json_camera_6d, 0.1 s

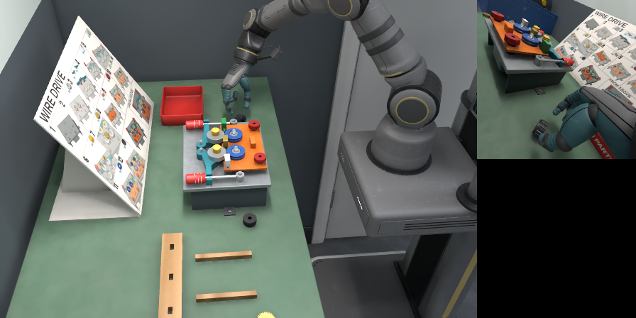R 0 -133 1246, 16 88 46, -82 37 -43, 23, tips 13 14 104, 13 64 105, 5 36 62. Base. Camera 1583, 0 -76 -66
{"arm": {"position": [0.000, -0.133, 1.246], "rotation": [0.548, 0.307, -0.778, -0.822, 0.372, -0.432], "gripper": 0.023, "thumb": [0.013, 0.014, 0.104], "index": [0.013, 0.064, 0.105], "middle": [0.005, 0.036, 0.062]}, "base": [0.000, 0.000, 0.000]}

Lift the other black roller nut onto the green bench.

{"arm": {"position": [-0.003, -0.129, 1.257], "rotation": [0.472, 0.020, -0.881, -0.822, 0.373, -0.431], "gripper": 0.025, "thumb": [0.013, 0.013, 0.104], "index": [0.013, 0.066, 0.105], "middle": [0.005, 0.036, 0.062]}, "base": [0.000, 0.000, 0.000]}
